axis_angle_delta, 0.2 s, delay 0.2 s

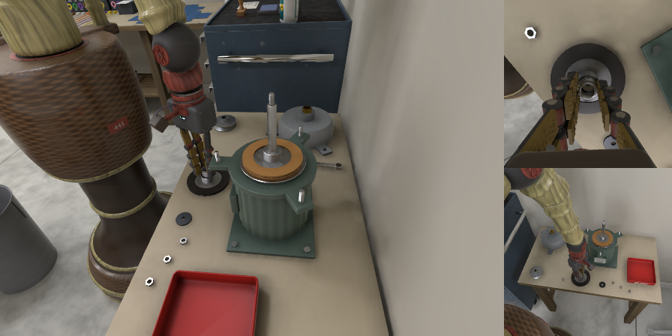R 492 21 766, 1 0 -100, 100 -6 1, 22. Camera 881 -316 1191, -45 60 -66, 83 55 -6

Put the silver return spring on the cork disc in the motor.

position: 0.9 -0.1 3.4; rotation: 0.71 -0.70 -0.07 0.1; gripper: 1.7
